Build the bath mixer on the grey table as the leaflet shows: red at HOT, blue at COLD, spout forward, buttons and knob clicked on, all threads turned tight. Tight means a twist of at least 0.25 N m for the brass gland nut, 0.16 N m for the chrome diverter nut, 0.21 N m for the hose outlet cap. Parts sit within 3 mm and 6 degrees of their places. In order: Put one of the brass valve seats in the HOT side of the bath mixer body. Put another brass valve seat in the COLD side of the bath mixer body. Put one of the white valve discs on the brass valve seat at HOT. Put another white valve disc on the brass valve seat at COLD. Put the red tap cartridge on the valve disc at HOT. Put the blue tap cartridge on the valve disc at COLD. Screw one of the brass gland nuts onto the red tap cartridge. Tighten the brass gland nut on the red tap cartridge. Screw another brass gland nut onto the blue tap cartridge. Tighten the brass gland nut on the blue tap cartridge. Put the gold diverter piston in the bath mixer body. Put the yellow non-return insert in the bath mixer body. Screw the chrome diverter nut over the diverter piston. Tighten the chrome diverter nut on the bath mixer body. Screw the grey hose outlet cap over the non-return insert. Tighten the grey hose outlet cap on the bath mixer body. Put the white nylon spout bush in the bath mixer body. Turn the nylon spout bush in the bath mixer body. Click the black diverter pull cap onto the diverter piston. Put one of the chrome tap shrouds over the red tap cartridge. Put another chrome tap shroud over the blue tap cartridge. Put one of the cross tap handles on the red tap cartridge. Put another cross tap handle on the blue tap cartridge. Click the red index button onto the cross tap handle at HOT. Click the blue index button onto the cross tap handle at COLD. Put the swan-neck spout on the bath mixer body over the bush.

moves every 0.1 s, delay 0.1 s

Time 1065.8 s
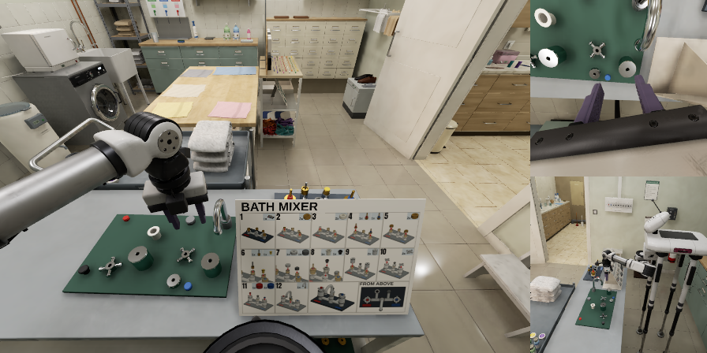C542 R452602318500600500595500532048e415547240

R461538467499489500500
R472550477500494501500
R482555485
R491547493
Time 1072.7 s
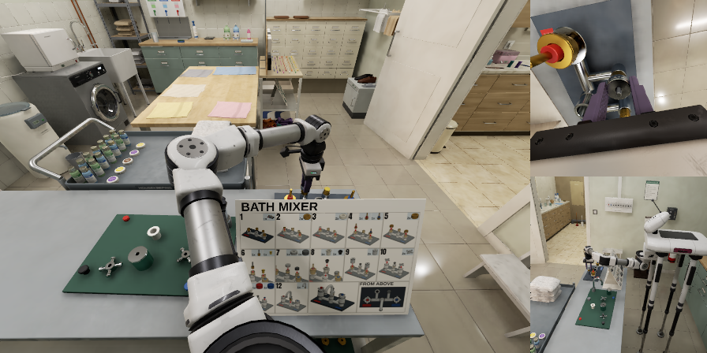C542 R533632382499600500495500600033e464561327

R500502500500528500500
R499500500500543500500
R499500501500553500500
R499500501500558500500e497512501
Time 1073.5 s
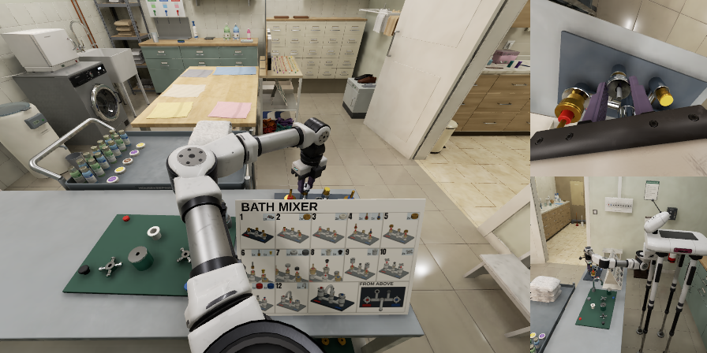C542 R534633382499600500591501542033e463567327

R500501501500560500500
R500501501500560500500
R500501500500559500500
R500501500500559500500
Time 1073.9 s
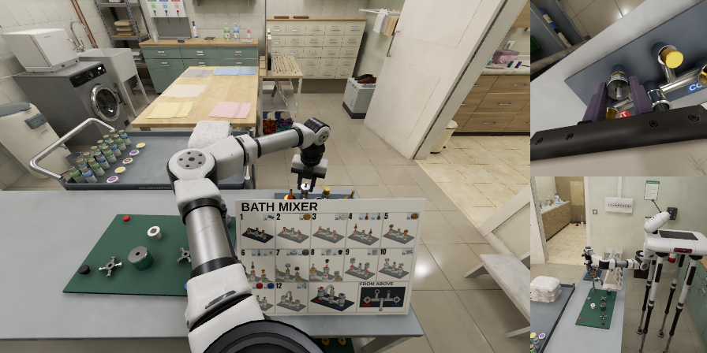C542 R534633382499600500592501461033e463569328

R500501500500560500500
R500501500500560500500
R500501500500560500500
R500501500500559500500
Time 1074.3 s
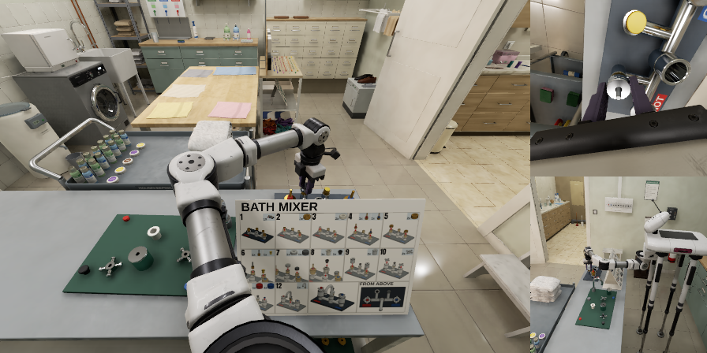C542 R534633382499600500533500406033e462571328

R500501500500559500500
R500501500500560500500
R499501500500560500500
R499501500500560500500
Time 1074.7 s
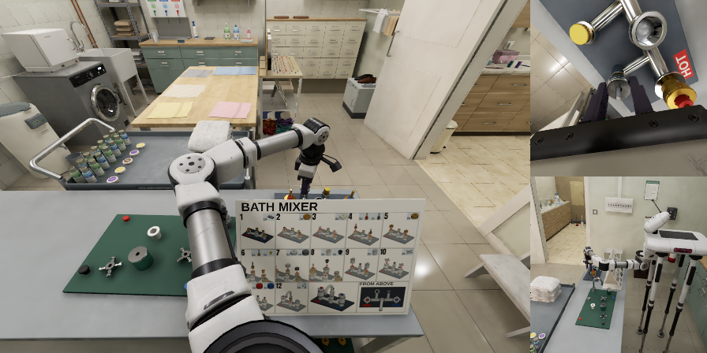C542 R534633382499600500453499412033e462572328

R499501500500559500500
R499501500500559500500
R499501500500560500500
R499501500500560500500
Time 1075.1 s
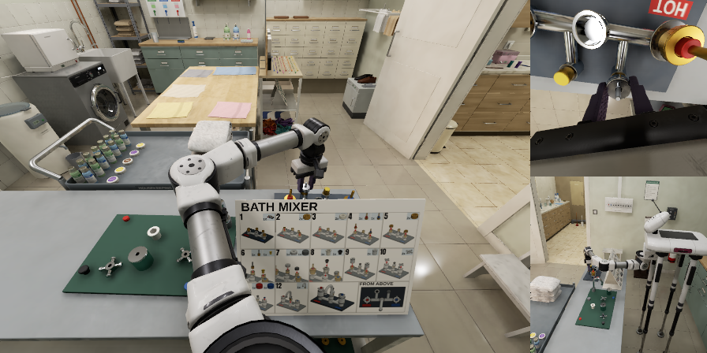C542 R534634382499600500403499475033e462573328

R499501500500558500500
R499501500500550500500
R499500500500539500500
R499500500500523500500
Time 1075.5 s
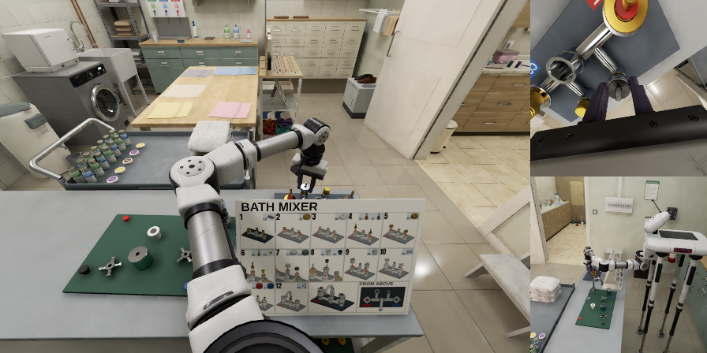C542 R534634382499600500414499552033e462574328

hold
hold
hold
R499501500500500500510
hold
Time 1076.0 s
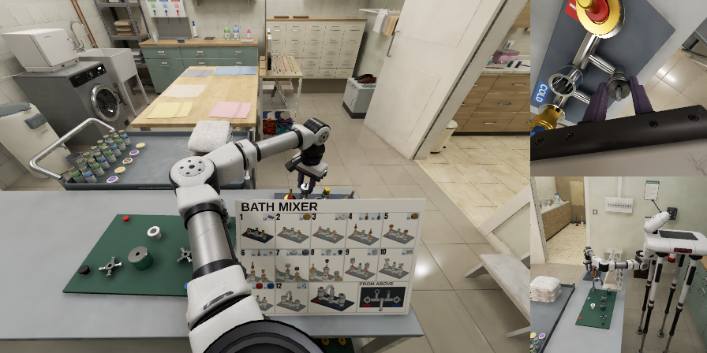C542 R534634382499600500427499568033e462574328

hold
hold
R500499500500492500500
R501499500500478500500
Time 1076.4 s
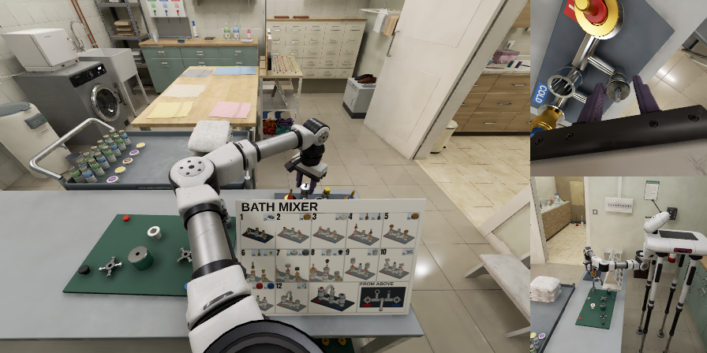C542 R533634382499600500426499568043e462574328

R501499500500462500500
R501500500500448500500e500502500
R500499500500441500500
R500500500500438500500
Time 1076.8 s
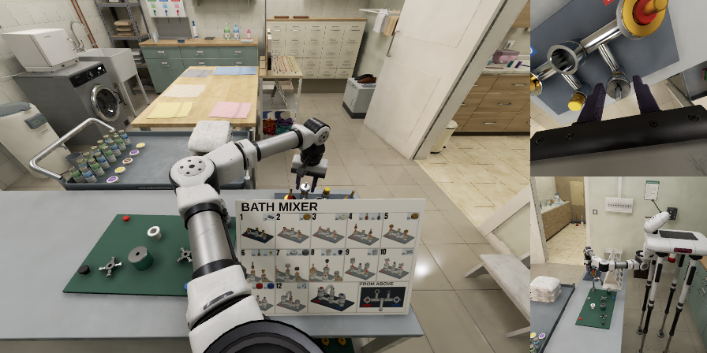C542 R534634382499600500401499517043e462574328

R500500500500438500500
R500500500500438500500
R500500500500438500500
R500500500500437500500
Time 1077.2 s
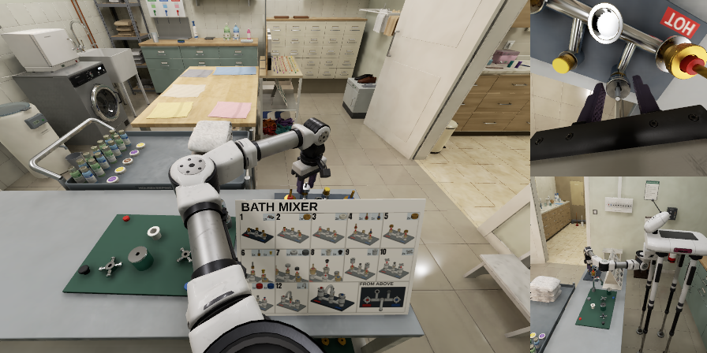C542 R534633382499600500423499436043e462573328

R500500500500437500500
R500499500500438500500
R500500500500438500500
R500500500500438500500e500499500
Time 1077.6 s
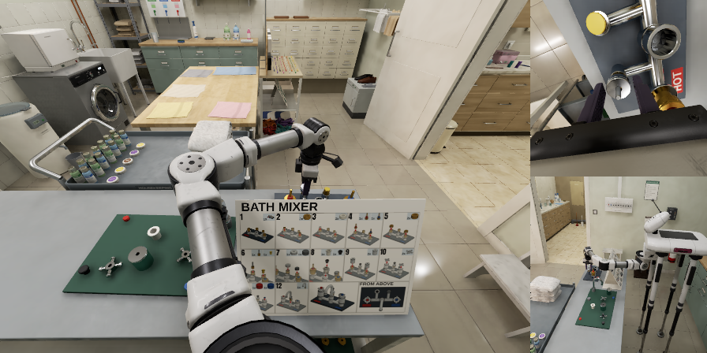C542 R534633382499600499500499400043e463571328

R500500500500438500500
R500500500500438500500
R500500500500437500500
R501500500500437500500
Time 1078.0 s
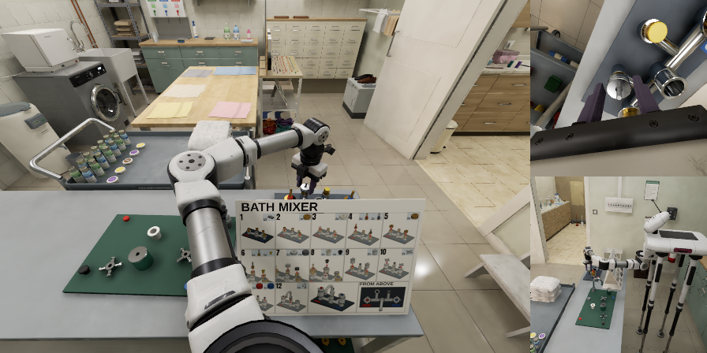C542 R534634382499600499577500436043e462570328

R500500500500438500500
R500500500500438500500
R500500500500438500500
R501499500500438500500
